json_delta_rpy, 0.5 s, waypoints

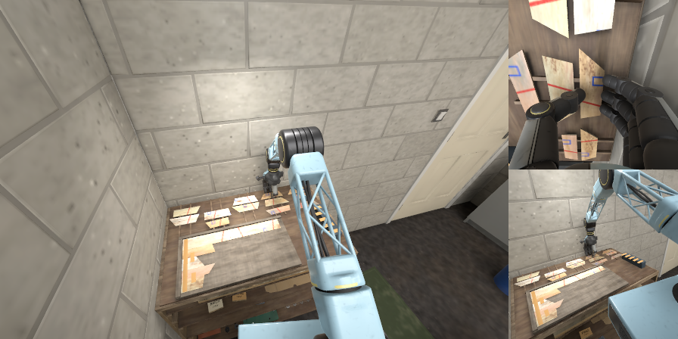R 876 44 42, 0 0 -100, 98 19 0, 27, tips 0 -26 176, 30 24 178, 0 24 178, -30 24 178. Base. Camera 27 198 886, 79 -4 -61, -5 -100 0

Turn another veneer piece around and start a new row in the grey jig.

{"arm": {"position": {"x": 0.2, "y": -0.2, "z": -0.2}, "grip": 0.12, "thumb": {"thumb_x": 0.0, "thumb_y": 4.0, "thumb_z": 0.0}, "index": {"index_x": 0.0, "index_y": -5.0, "index_z": 0.0}, "middle": {"middle_x": 0.0, "middle_y": -5.0, "middle_z": 0.0}, "ring": {"ring_x": 0.0, "ring_y": -5.0, "ring_z": 0.0}}}
